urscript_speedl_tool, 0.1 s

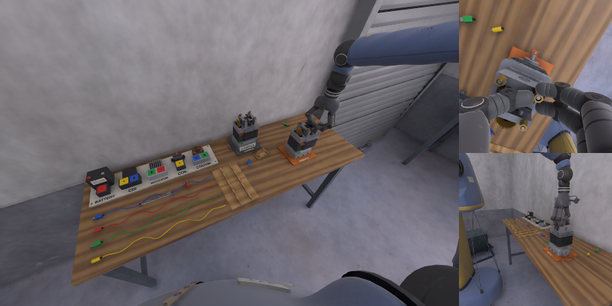R 453 574 706, 0 100 0, 71 0 -71, 0, tips 0 -13 159, 15 9 160, -15 11 160. Base. Head -4 47. Camera 781, 0 74 67, 100 1 0

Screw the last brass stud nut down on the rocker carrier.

speedl(in_tool([0.008, 0.000, -0.002, -0.01, -0.05, 1.90]), a=5)
rq_move(255)
set_thumb([0.000, 0.000, 0.000])
set_index([0.000, 0.000, 0.000])
set_middle([0.000, -0.015, -0.004])
set_base([0.000, 0.000, 0.00])
set_head([0.00, 0.00])
